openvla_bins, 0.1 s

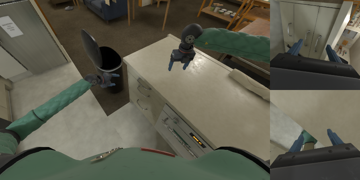R 257 -134 672, 0 56 83, 100 -8 5, 81. L -157 -81 898, 66 -7 75, 46 -75 -47, 80. Base. Head 0 55. Camera 1577, 0 -57 -82

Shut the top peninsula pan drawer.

done
